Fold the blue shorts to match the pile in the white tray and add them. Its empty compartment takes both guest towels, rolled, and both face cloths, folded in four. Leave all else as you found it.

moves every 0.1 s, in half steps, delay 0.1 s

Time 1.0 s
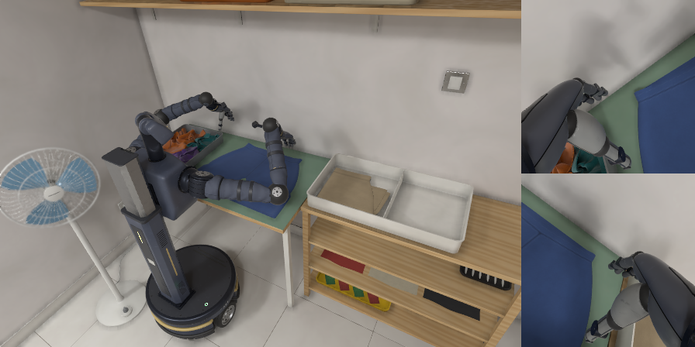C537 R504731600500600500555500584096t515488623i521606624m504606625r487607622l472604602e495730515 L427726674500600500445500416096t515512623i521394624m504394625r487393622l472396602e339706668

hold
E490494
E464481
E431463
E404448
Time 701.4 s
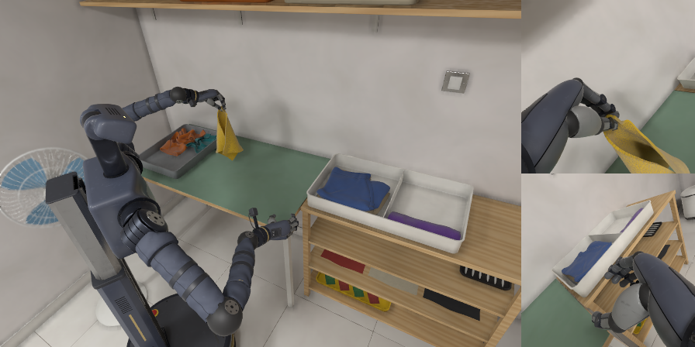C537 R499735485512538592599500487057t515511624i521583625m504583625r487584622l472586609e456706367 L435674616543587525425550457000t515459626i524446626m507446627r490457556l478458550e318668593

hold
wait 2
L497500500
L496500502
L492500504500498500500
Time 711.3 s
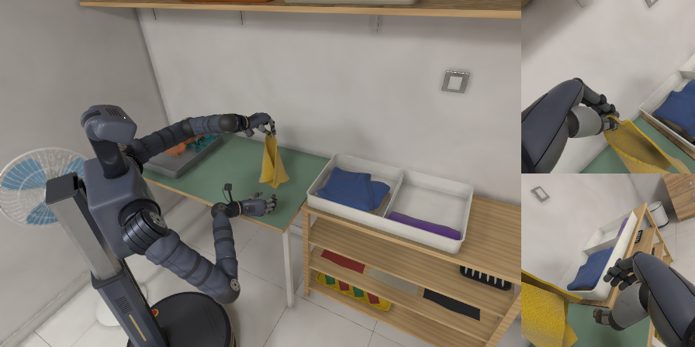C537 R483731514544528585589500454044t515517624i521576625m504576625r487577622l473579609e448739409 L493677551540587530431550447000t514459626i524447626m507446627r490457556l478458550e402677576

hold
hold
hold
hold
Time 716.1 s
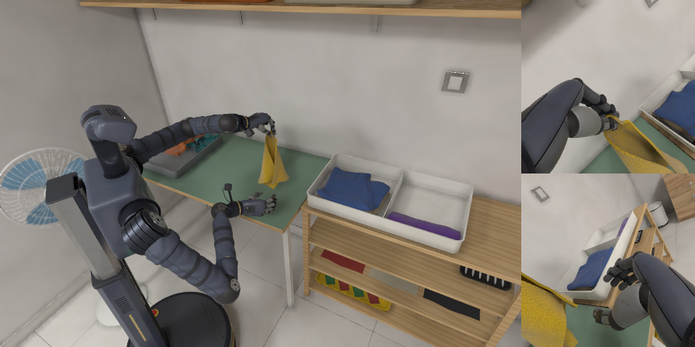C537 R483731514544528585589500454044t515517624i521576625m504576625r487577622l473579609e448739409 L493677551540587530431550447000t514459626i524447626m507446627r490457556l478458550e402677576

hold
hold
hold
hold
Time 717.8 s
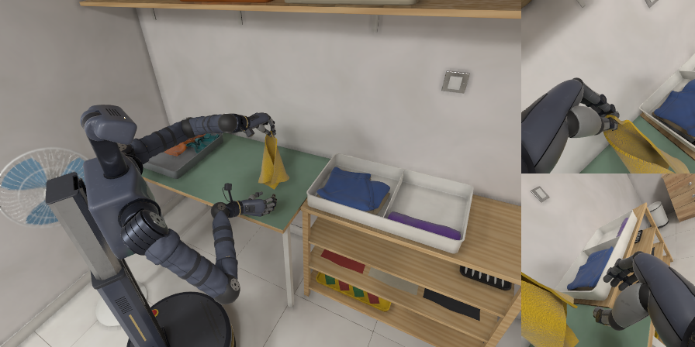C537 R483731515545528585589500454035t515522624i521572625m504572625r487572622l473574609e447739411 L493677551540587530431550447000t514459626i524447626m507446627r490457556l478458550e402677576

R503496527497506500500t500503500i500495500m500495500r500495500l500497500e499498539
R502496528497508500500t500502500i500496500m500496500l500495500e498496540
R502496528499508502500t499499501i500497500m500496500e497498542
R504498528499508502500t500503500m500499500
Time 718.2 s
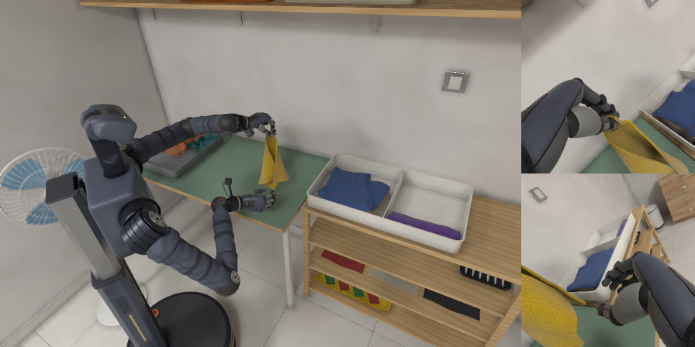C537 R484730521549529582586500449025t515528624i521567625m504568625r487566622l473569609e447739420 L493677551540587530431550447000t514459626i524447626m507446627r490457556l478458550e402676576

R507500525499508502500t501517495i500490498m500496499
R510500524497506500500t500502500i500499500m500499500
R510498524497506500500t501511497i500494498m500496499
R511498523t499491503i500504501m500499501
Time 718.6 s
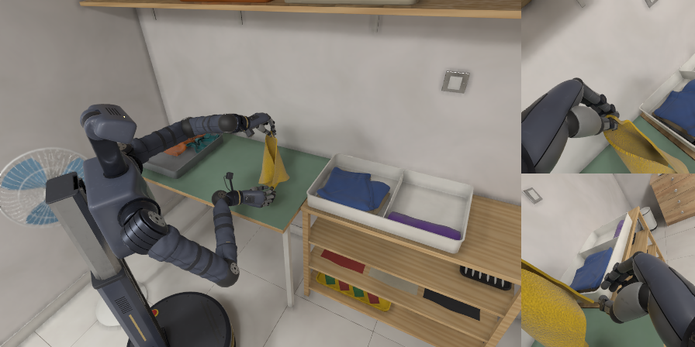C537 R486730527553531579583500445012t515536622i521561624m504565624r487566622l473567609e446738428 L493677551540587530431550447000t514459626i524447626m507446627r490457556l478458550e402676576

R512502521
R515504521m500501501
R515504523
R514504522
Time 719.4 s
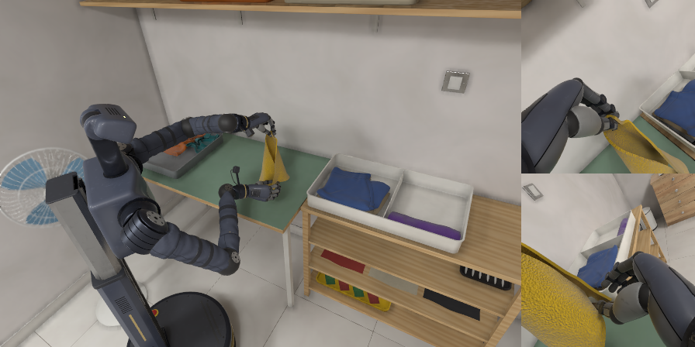C537 R492732536554531579583500444021t515529624i521564625m504565625r487566622l473567609e447736435 L493677551540587530431550447000t514459626i524447626m507446627r490457556l478458550e402676576

R509504511
hold
hold
hold
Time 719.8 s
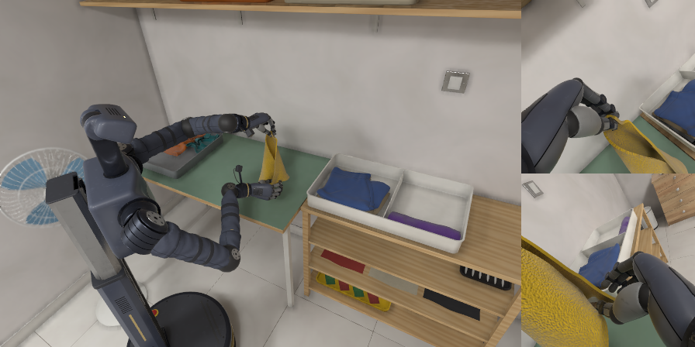C537 R494733539554531578583500444021t515529624i521564625m504565625r487566622l473567609e447735438 L493677551540587530431550447000t514459626i524447626m507446627r490457556l478458550e402676576

R500500500
hold
hold
hold
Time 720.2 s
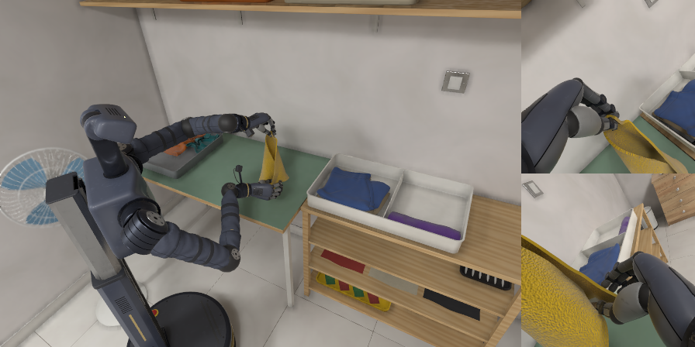C537 R494733539554531578583500444021t515529624i521564625m504565625r487566622l473567609e447735438 L493677551540587530431550447000t514459626i524447626m507446627r490457556l478458550e402676576

hold
hold
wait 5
Rt500505500i500497500m500496500r500496500l500495500
Rt500506500i500496500m500495500r500495500
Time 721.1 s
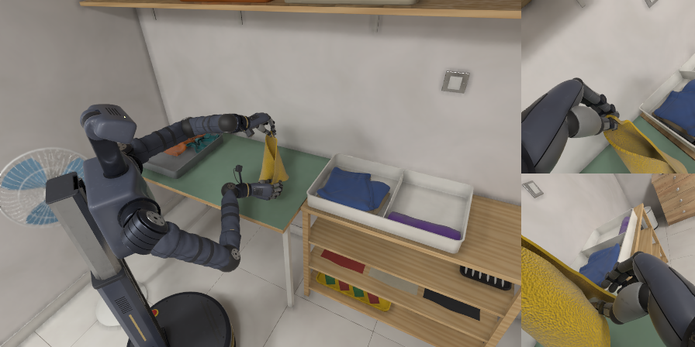C537 R494733539554531578583500444020t515529625i521564625m504565625r487566622l473567609e447735438 L493677551540587530431550447000t514459626i524447626m507446627r490457556l478458550e402676576

Rt500506500i500496500m500495500r500495500l500494500
Rt500505500i500496500m500495500r500495500l500494500
Rt500505500i500496500m500495500r500495500l500494500
Rt500505500i500495500m500495500r500495500l500494500
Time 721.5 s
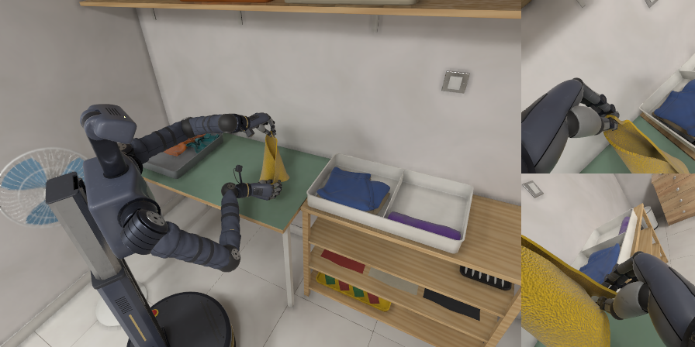C537 R494733539554531578583500444006t515537625i521558625m504557626r487558622l472558610e447735438 L493677551540587530431550447000t514459626i524447626m507446627r490457556l478458550e402676576

Rt500505500i500495500m500494500r500494500l500494500
Rt500506500i500495500m500494500r500494500l500494500
Rt500507500i500494500m500494500r500494500l500494500
Rt500506499i500493499m500493499r500494500
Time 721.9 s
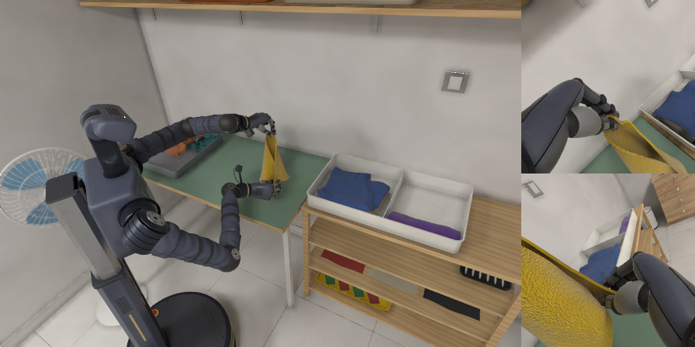C537 R494733539554531578583500444001t515539626i521556626m504553627r487552622l472552610e447735438 L493677551540587530431550447000t514459626i524447626m507446627r490457556l478458550e402676576

Rt500503498i500491498
Rt501513496i500491497m501493497
Rt501521494i499489496m501492496
Rt502527492i498488496m501492496
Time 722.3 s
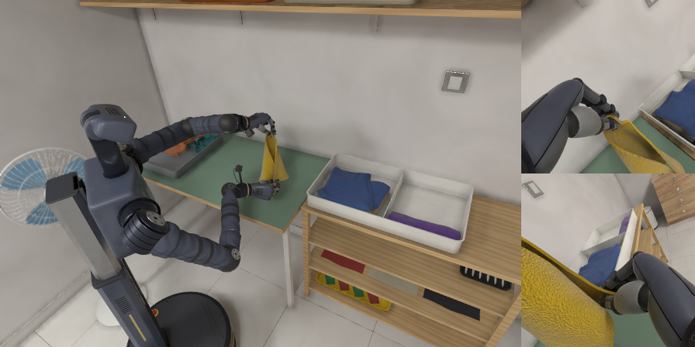C537 R494733539554531578583500444000t515536626i522551626m504550627r487547622l472549610e447735438 L493677551540587530431550447000t514459626i524447626m507446627r490457556l478458550e402676576

hold
Rt502526491
hold
hold
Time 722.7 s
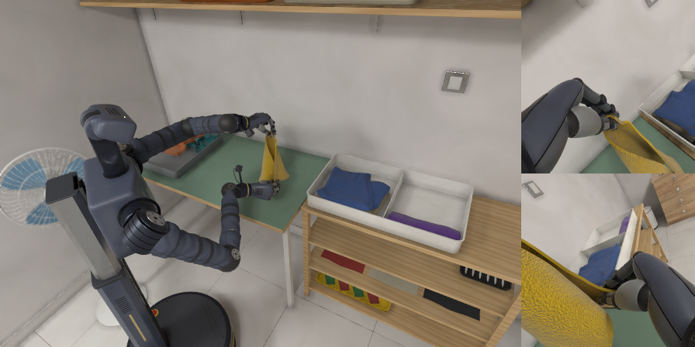C537 R494733539554531578583500444000t514539626i520554627m504551628r487547622l472549610e447735438 L493677551540587530431550447000t514459626i524447626m507446627r490457556l478458550e402676576

hold
hold
hold
hold
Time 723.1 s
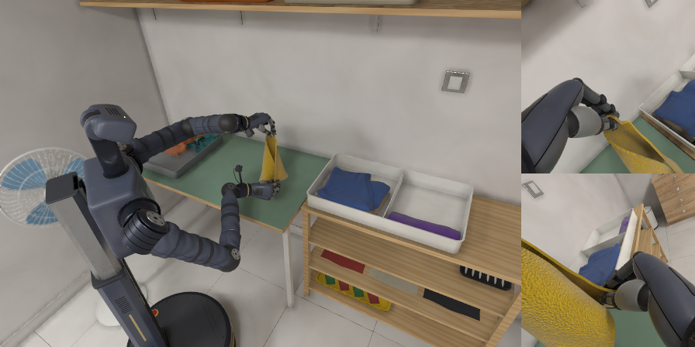C537 R494733539554531578583500444000t514539626i520554627m504551628r487547622l472549610e447735438 L493677551540587530431550447000t514459626i524447626m507446627r490457556l478458550e402676576

hold
hold
hold
hold
R494496498499496502500 L497500508502504501500
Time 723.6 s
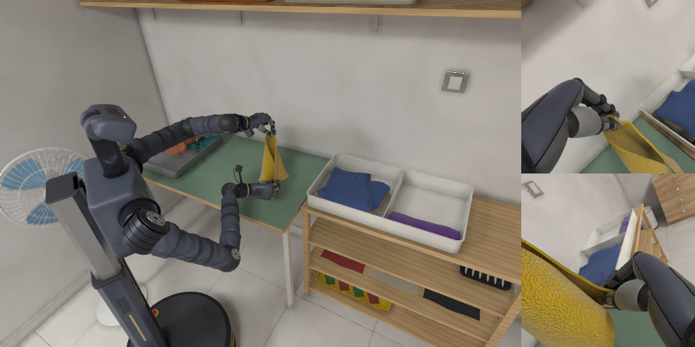C537 R494733539554531578583500444000t514539626i520554627m504551628r487547622l472549610e447735438 L493677551540587530431550447000t514459626i524447626m507446627r490457556l478458550e402676576

R486494495495492504500 L495502516505512504500
R480490493492490504500 L494504525505518506500
R476488492491488506500 L492506531507522507500
R473486493490486507500 L493508534508524506500
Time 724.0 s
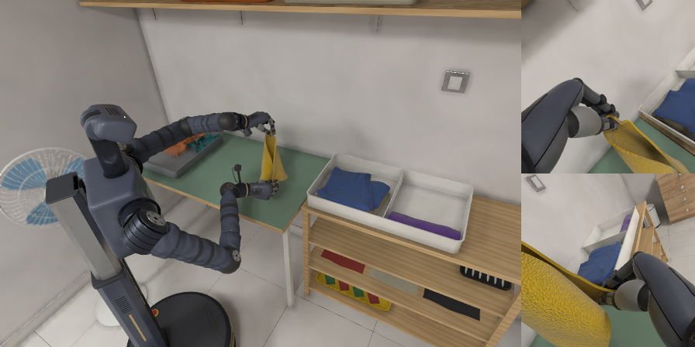C537 R491732538549535580585500448000t515539626i520554627m504551628r487547622l472549610e447735436 L492677554540587530426549454000t515459626i524447626m507446627r490457556l478458550e398677579

R471484492490486507500 L494510533508526506500
R471482492490486507500e514492488 L495512534509526509500
R470482493490486507500e515490489 L495512534509526509500
R469482495490486507500 L495514534507524507500
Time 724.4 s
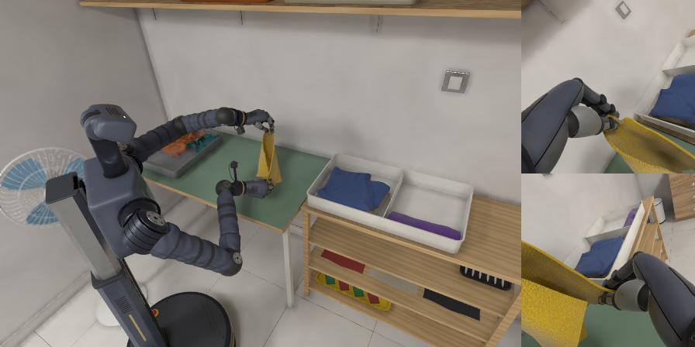C537 R484728536537544581591501458000t515539626i520554627m504551628r487547622l472549610e450734432 L491680562540587528415547475000t515459626i524446626m507446627r490457556l478458550e387678587

R467482494490486507500 L494516533507524507500
R467478494490484507500 L497520532508526506500
R467476494490484507500 L497522532508526506500
R466476495490486507500 L497524532509524509500
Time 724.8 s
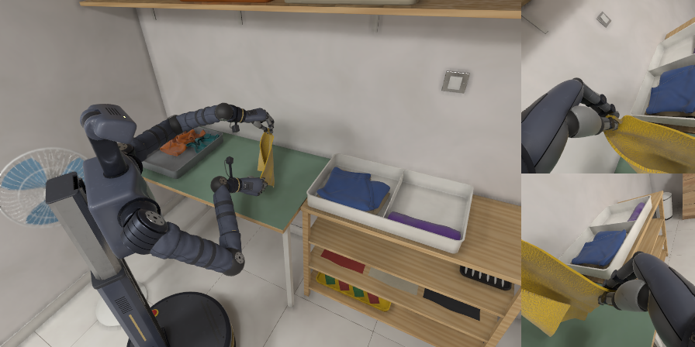C537 R476724535525552581595504468000t515539626i520554627m504551627r487547622l472549610e452733432 L490684569540588525410543494000t515459626i524446626m506446627r490457556l478458550e380679590

R466476495490486507500e512486511 L496526529509524509500
R467476498490486507500e513484512 L496528526509524509500
R470476500490486507500 L496528526507524507500
R470476503490486507500 L494530525508526506500
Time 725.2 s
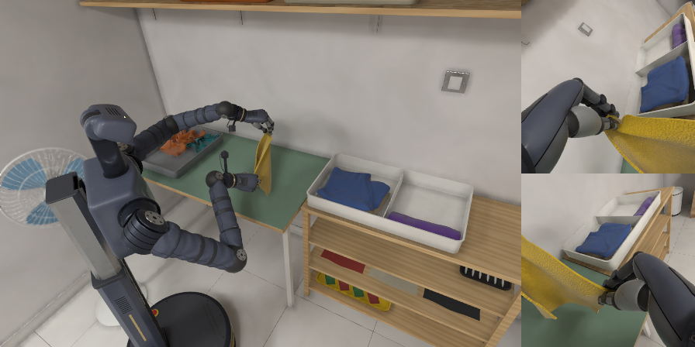C537 R469720534515559579597506476000t515539626i520554627m504551627r487547622l472549610e454731434 L490689575539589524408538511000t515459626i524446626m506447627r490457556l478458550e376680592

R470476503490486507500 L492532524508526506500
R472476504490486507500 L492534521510524507500
R474478506490486507500 L490536520510524507500
R477480508490484507500e520468520 L490538517509526509500e490502503
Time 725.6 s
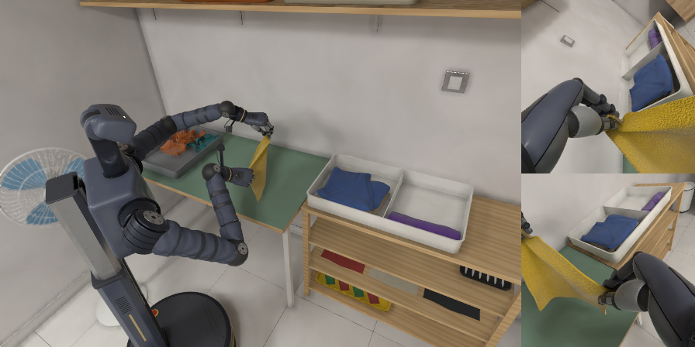C537 R463715535504565576598510486000t515539626i520554627m504551627r487547622l472549610e455728438 L488696580539589522410532530000t515459626i524446626m506447627r490457556l478458550e373681593

R480480510490484507500e531456515 L490538517509526509500
R482482511489486509500e533452516 L489538519510524507500
R482484511490486507500e528454516 L487538518509524509500i497510496
R486488509491488506500e522462511 L489530515505520506500m499510495
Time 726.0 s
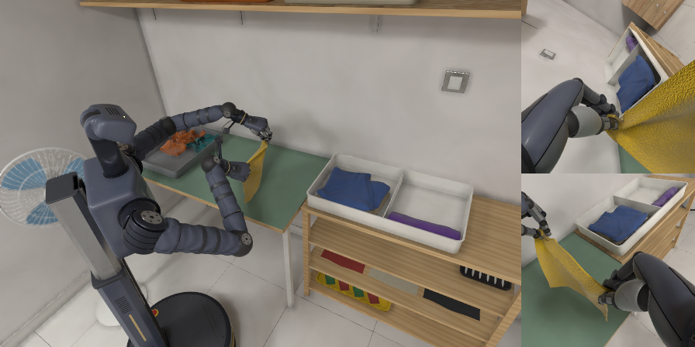C537 R457711537491572569599516497000t515540626i520554627m504551627r487547622l472549610e462717443 L485706584538590521417523551000t516459626i525446627m506447627r490457556l478458550e371683593

R491492506495492504500e515472506 L493520510505514504500
R496496502498496503500e509486501 L496512505
hold
R500500497500500500500
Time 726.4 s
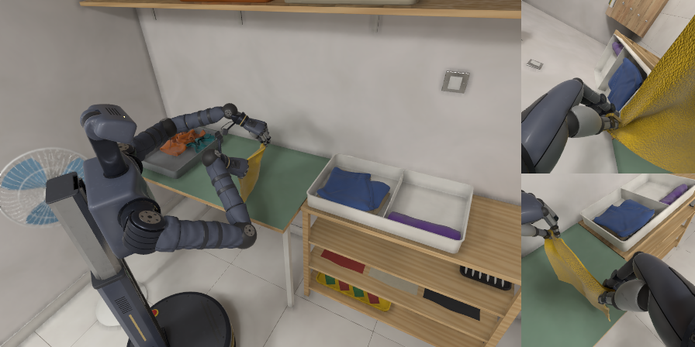C537 R455710539486574566598518501000t515540626i520555627m504551627r487547622l472549610e464714444 L484709585537591520421520558000t516459626i525445626m506447627r490457556l478458550e371684593

hold
hold
hold
hold
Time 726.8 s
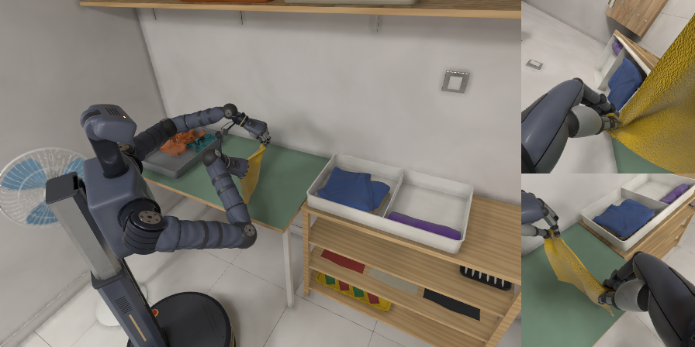C537 R455710539486574566598518501000t515540626i520555627m504551627r487547622l472549610e464713444 L484709585537591520421520558000t516459626i525445626m506447627r490457556l478458550e371684593

hold
hold
hold
hold
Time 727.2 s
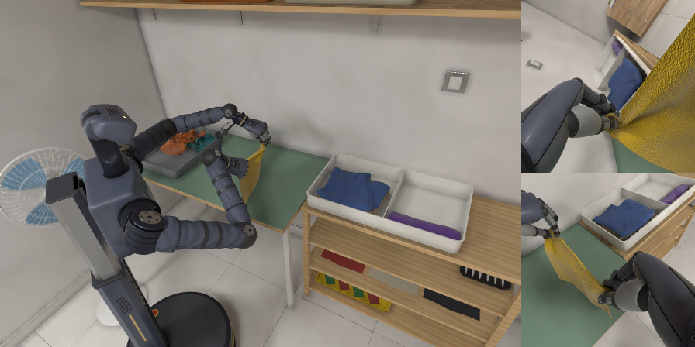C537 R455710539486574566598518501000t515540626i520555627m504551627r487547622l472549610e464713444 L484709585537591520421520558000t516459626i525445626m506447627r490457556l478458550e371684593

hold
hold
hold
hold
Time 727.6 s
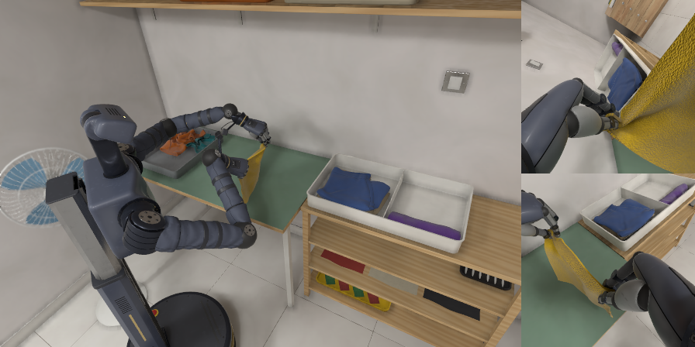C537 R455710539486574566598518501000t515540626i520555627m504551627r487547622l472549610e464713444 L484709585537591520421520558000t516459626i525445626m506447627r490457556l478458550e371684593

hold
hold
hold
hold
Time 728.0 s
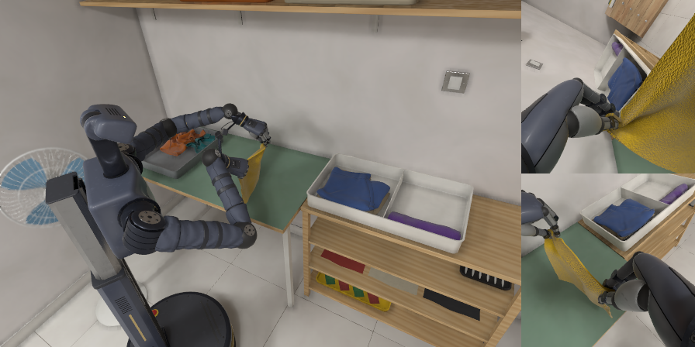C537 R455710539486574566598518501000t515540626i520555627m504551627r487547622l472549610e464713444 L484709585537591520421520558000t516459626i525445626m506447627r490457556l478458550e371684593

hold
R500502497 L499502502
R500514497e500514497 L499514502e500512500
R500530497e500532497 L500530503e500530500
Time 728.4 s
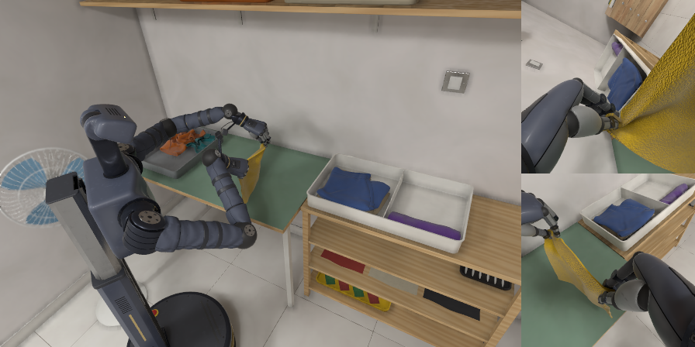C537 R455711539486574566598518501000t515540626i520555627m504551627r487547622l472549610e464714444 L484711585537591520421520558000t516459626i525445626m506447627r490457556l478458550e371685593

R498544499e500544497 L502546501e501542498
R500548500e500546497 L502548501e500544500
R501542498e501544498 L502542501e500542500
R500528497e502534501 L500528503e503534500
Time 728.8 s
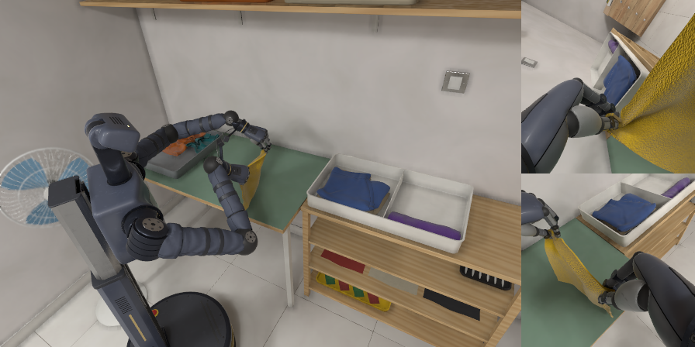C537 R455720539486574566598518501000t515540626i520555627m504551627r487547622l472549610e463721444 L484719585537591520421520558000t516459626i525445626m506447627r490457556l478458550e371692593

hold
L500500500
R500500497
hold
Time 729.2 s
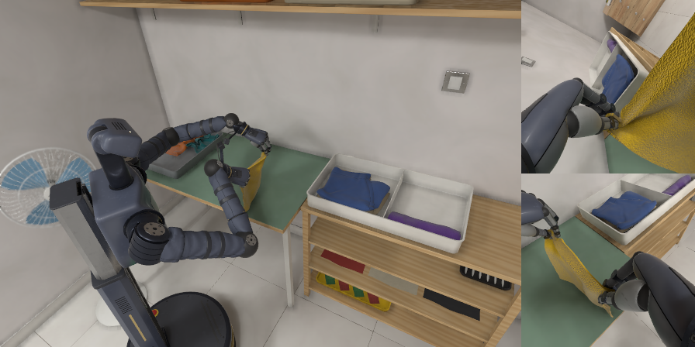C537 R455722539486574566598518501000t515540626i520555627m504551627r487547622l472549610e464726444 L484722585537591520421520558000t516459626i525445626m506447627r490457556l478458550e371696593

hold
hold
hold
hold
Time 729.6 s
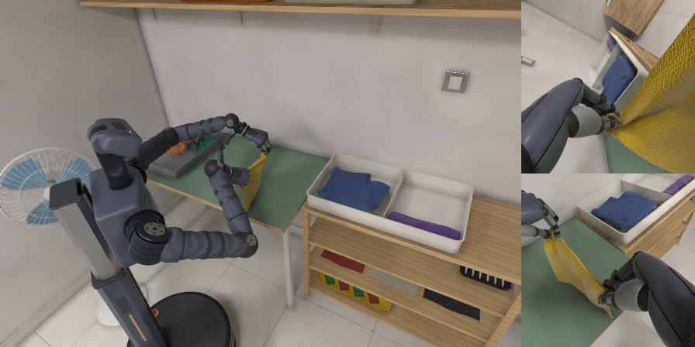C537 R455722539486574566598518501000t515540626i520555627m504551627r487547622l472549610e464726444 L484722585537591520421520558000t516459626i525445626m506447627r490457556l478458550e371696593

hold
hold
R497508498e504500495 L497508500
R494516498e507498490 L493516500
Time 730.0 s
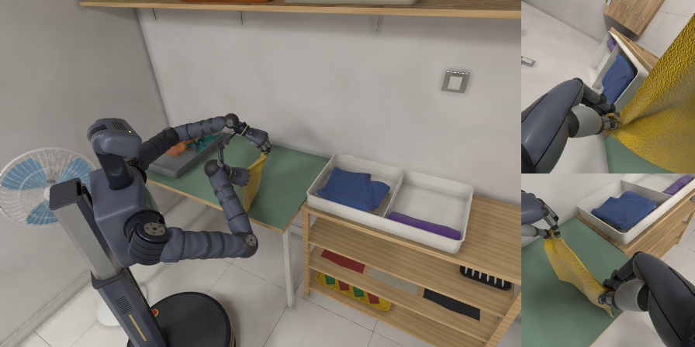C537 R455722539486574566598518501000t515540626i520555627m504551627r487547622l472549610e464726444 L484722585537591520421520558000t516459626i525445626m506447627r490457556l478458550e371696593

R495524496e509496484 L493526500502500501500
R499528494e507502480 L498530499
R506530492500502503500e504510478 L507530493503500502500
R515530489501502506500 L517528490
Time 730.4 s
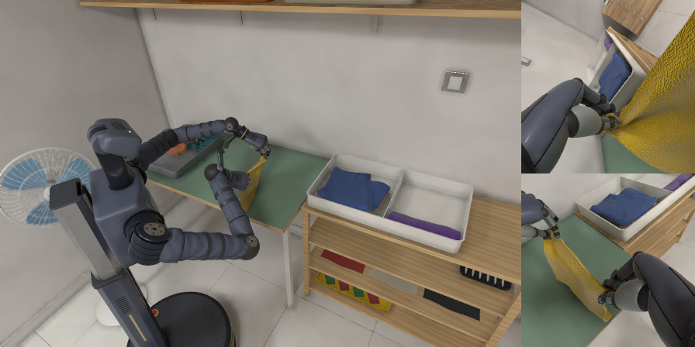C537 R455728538486574566598518501000t515540626i520555627m504551627r487547622l472549610e465725442 L483727585537591520421519558000t516459626i525445626m506447627r490457556l478458550e369698593

R521528485500502507500 L521526488503498502500
R525524483500502507500 L523526485505498504500
R525520483501502506500 L526522484505498504500
R526520482501502506500 L526518484505498504500
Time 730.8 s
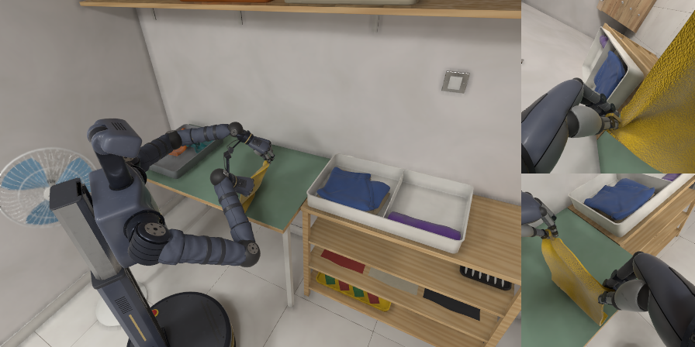C537 R460733535483573566597524499000t515540626i520554627m504551627r487547622l472549610e465729435 L488734581534591523420515558000t516459626i525445626m506447627r490457556l478458550e375700591

R529518481500502507500 L526516484505498504500
R529516481500502507500 L529514484
R529514481501502506500 L530512482503498502500
R530512480501504506500 L530510482505498504500
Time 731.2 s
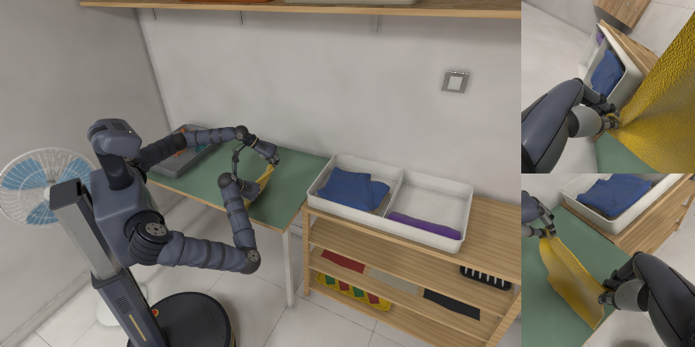C537 R465737531480572566596528498000t515540626i520554627m504551627r487547622l472549610e466730429 L494737578532592525419512558000t516459626i525445626m506447627r490457556l478458550e382701588

R530510480500504507500e496512475 L530508482505498504500
R532508479501502508500 L530508482505496504500
R532508479501502508500 L531506481505498504500
R532508479500504507500 L533506482505498504500
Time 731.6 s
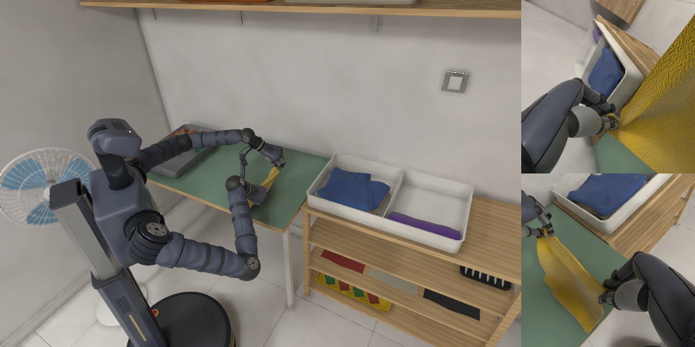C537 R471738528477571567594533497000t515540626i520554627m504551627r487547622l472549610e465732425 L499738574529592528418509556000t516459626i525445626m506447627r490457556l478458550e387700585

R532508479500504507500 L530506482505498504500
R529508481500502507500 L529508484505498504500
R526512482 L526510484
R522516484 L522514486501500498500
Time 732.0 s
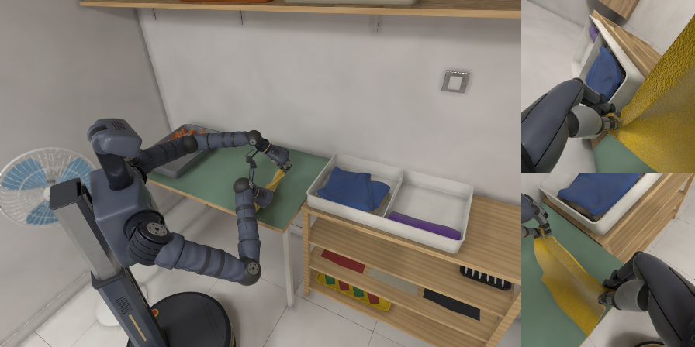C537 R477740524475570567592538495000t515540626i520554627m504551627r487547622l472549610e466732421 L506740570526592530417505556000t516459626i525446626m506447627r490457556l478458550e395700580

R521522485501500496500 L518522489498502496500
R519528487501498491500 L516528492496502495500
R515532489499496487500 L515532493495502494500
R511534491501496486500 L511534495494502491500
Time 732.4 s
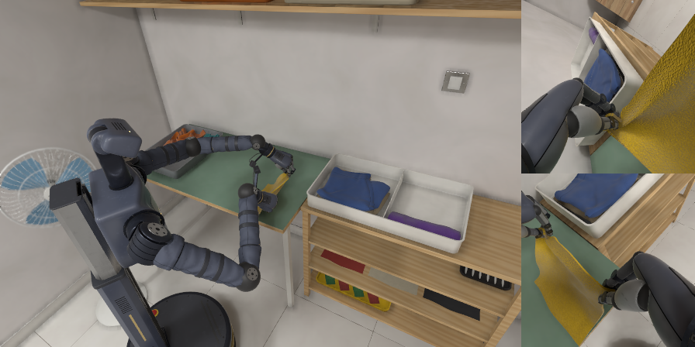C537 R482746521478571567594533497000t515540626i520554627m504551627r487547622l472549610e465734415 L510746568529592528418509556000t516459626i525446626m506447627r490457556l478458550e399703576

R509534491500496483500 L507534497493504490500e494522498
R506532492500494480500 L506532499493504490500
R504526495500496483500 L504526501493504493500
R501520496500498490500 L502520501495502494500
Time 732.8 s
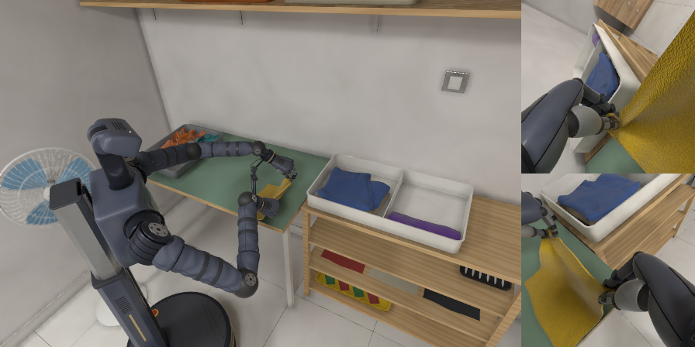C537 R483751520483573566598522500000t515540626i520554627m504551627r487547622l472549610e463735412 L512752567535591523420516558000t516459626i525445626m506447627r490457556l478458550e398707575

R500512497501498496500
L499504502
hold
hold
hold
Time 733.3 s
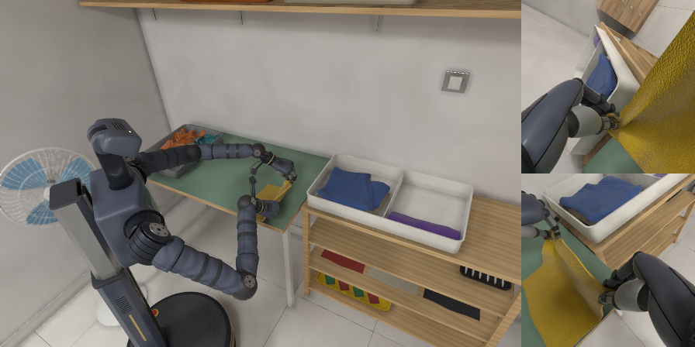C537 R484753520485574566598519501000t515540626i520555627m504551627r487547622l472549610e462737410 L512754567536591521421519558000t516459626i525445626m506447627r490457556l478458550e398709575

hold
R494494501e506494502 L494492505
R488488506500502500500 L489484509
R483480510499502502500 L481476513502500501500
R476474512499502504500 L477472515
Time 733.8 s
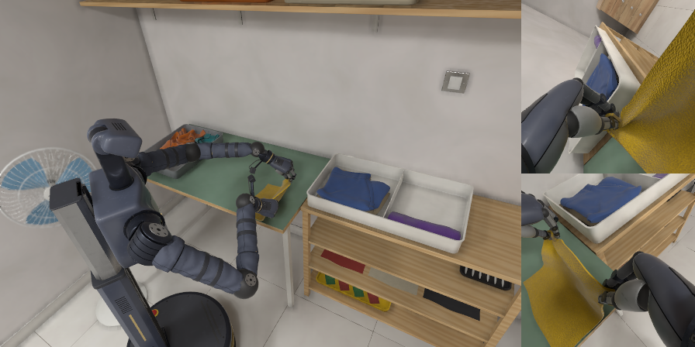C537 R482752521485574566598519500000t515540626i520555627m504551627r487547622l472549610e463736411 L510752568536591521421518558000t516459626i525445626m506447627r490457556l478458550e396709576

R475470514 L475470517502500501500
R475470514500502503500 L475470514502500501500
R476472512499502504500 L475468514503500502500
R476472512 L474468516
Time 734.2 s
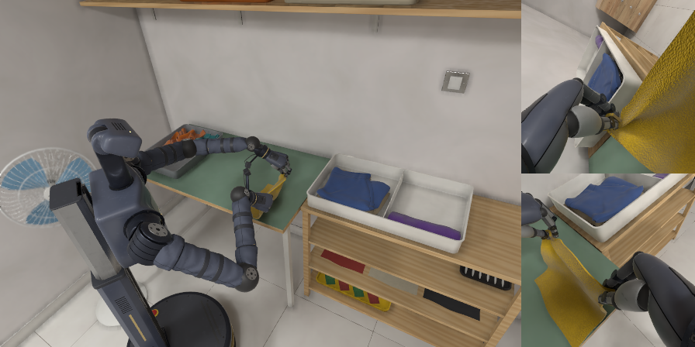C537 R476745525484574566597523499000t515540626i520554627m504551627r487547622l472549610e464735418 L504745571535591523420516558000t516459626i525445626m506447627r490457556l478458550e391705582

R476470512500500503500 L474470516502500501500
R473470513500500503500 L474470516
R473472513 L475468514
R475470514e506486526 L475468514
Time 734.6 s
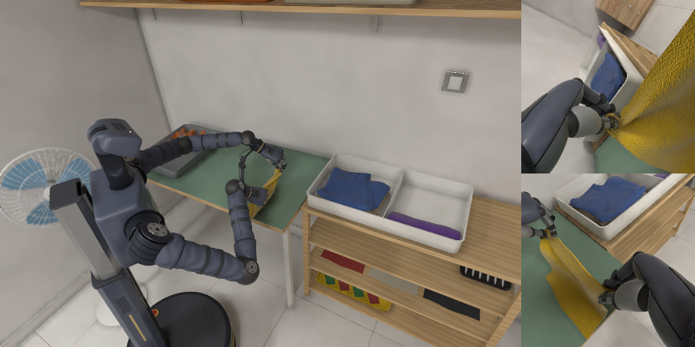C537 R471739528483573566597524499000t515540626i520554627m504551627r487547622l472549610e464734425 L499738574534591523420515558000t516459626i525445626m506447627r490457556l478458550e386703585

R473470513500500497500e506484526 L472470514
R473470513e504488528 L472470514498502499500
R475468511501498496500 L472468514497502498500
R473468510501498496500 L473468513e471484516
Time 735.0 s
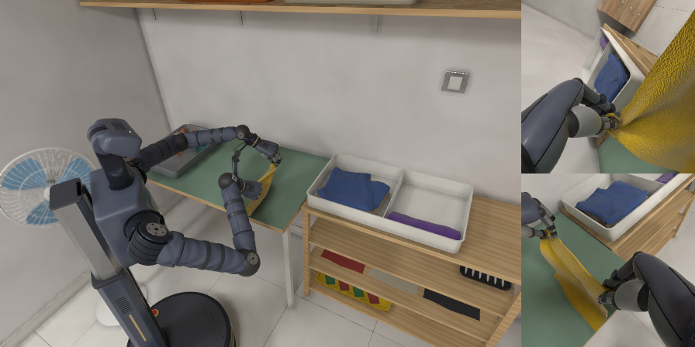C537 R465732531484574566598522499000t515540626i520554627m504551627r487547622l472549610e465731431 L494732577535591522421517559000t516459626i525445626m506447627r490457556l478458550e381701589

R473470510501498496500 L472470512498500499500
R470472510501498496500e510474524 L470470510498500496500
R470474510e518460520 L470472510
R469474509500498497500e519456521 L467476511498502499500
